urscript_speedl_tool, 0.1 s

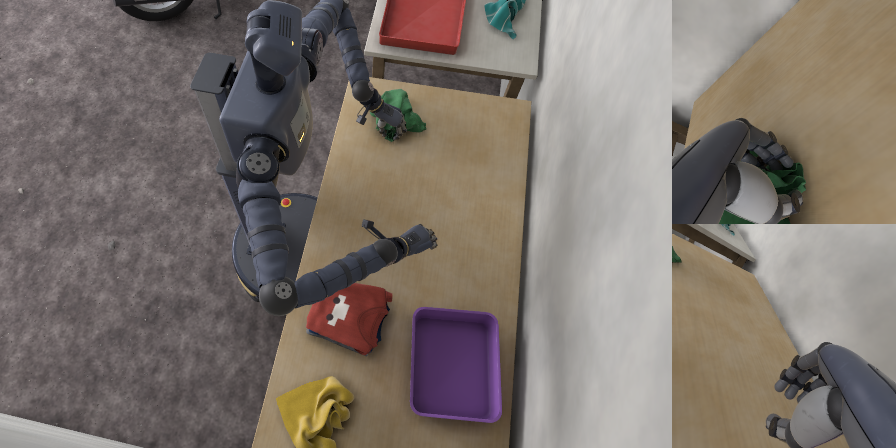R 208 1449 665, 21 97 15, 78 -26 57, 24, tips 15 27 124, 21 67 125, 4 66 125, -13 66 121, -27 69 109. L 160 1584 1160, 3 100 -1, -97 3 26, 27, tips 15 -26 125, 21 -68 126, 4 -68 125, -13 -68 122, -28 -71 109. Base. Camera 2382, -2 89 45, 100 2 0

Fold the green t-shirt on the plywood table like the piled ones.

speedl(in_tool([0.000, 0.000, 0.000, 0.00, 0.00, 0.00]), a=5) # right
rq_move(191) # right
set_thumb([0.000, 0.000, 0.000]) # right
set_index([0.000, 0.000, 0.000]) # right
set_middle([0.000, 0.000, 0.000]) # right
set_ring([0.000, 0.000, 0.000]) # right
set_little([0.000, 0.000, 0.000]) # right
speedl(in_tool([0.002, 0.002, 0.015, 0.00, 0.00, 0.00]), a=5) # left
rq_move(209) # left
set_thumb([0.000, -0.013, 0.000]) # left
set_index([0.000, 0.013, 0.000]) # left
set_middle([0.000, 0.013, 0.000]) # left
set_ring([0.000, 0.015, 0.000]) # left
set_little([0.000, 0.014, 0.000]) # left
set_base([0.000, 0.000, 0.00])
